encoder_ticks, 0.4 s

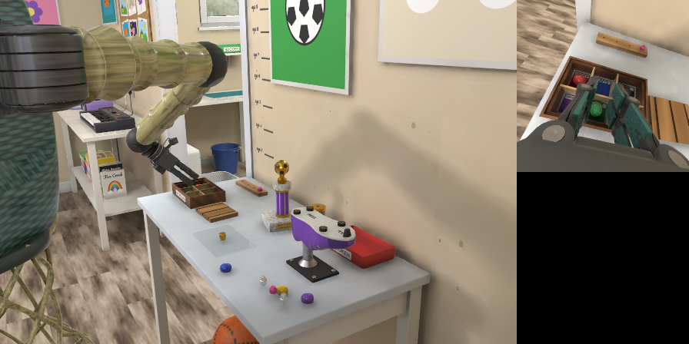R joints 89 -2 56 75 54 79 126, 875 122 841, 60 -39 -70, -55 -84 0, 26. Torso joints 749. Base. Camera -407 -877 1344, 84 46 -29, 48 -88 -3
3060,2022,2684,2903,2667,2944,3486,26,749,0,0,2048

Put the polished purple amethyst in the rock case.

3075,2040,2686,2949,2668,2960,3505,47,749,0,0,2048
